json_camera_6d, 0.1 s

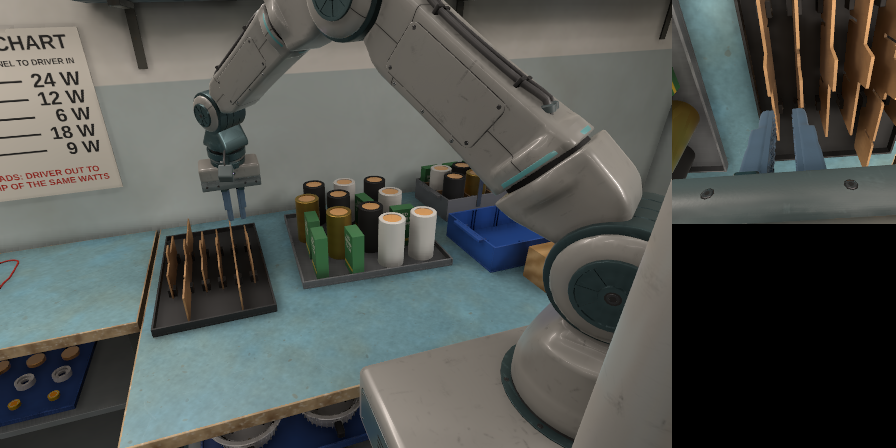R -207 -23 832, -2 79 61, -96 16 -24, 13. Base. Camera 486, -3 -89 -45
{"arm": {"position": [-0.207, -0.023, 0.832], "rotation": [0.288, 0.589, -0.755, -0.957, 0.160, -0.240], "gripper": 0.013}, "base": [0.000, 0.000, 0.000]}

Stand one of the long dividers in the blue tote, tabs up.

{"arm": {"position": [-0.225, -0.020, 0.836], "rotation": [0.295, 0.595, -0.747, -0.955, 0.162, -0.249], "gripper": 0.013}, "base": [0.000, 0.000, 0.000]}
